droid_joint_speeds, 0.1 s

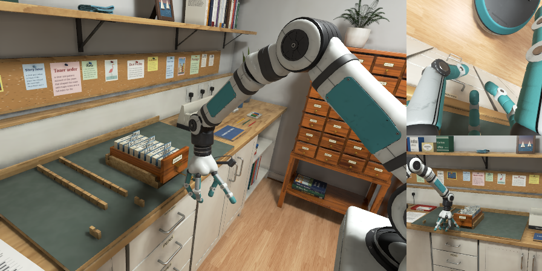R joints 20 48 90 1 54 -86, 566 -179 877, -19 9 -98, 42 91 0, 40, tips 0 -28 147, 112 -37 129, 16 23 146, -16 23 146, -113 -37 129. Torso joints 722. Base. Camera 235 478 1410, 44 -81 -39, -85 -51 10

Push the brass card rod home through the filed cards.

[-0.07, 0.25, -0.50, 0.01, 0.24, 0.07, 0.75, 0.000, 0.000, 0.000, 0.000, 0.000, 0.000, 0.000, 0.000, 0.000, 0.000, 0.000, 0.000, 0.000, 0.000, 0.000, 0.000, 0.000, 0.000, 0.00]
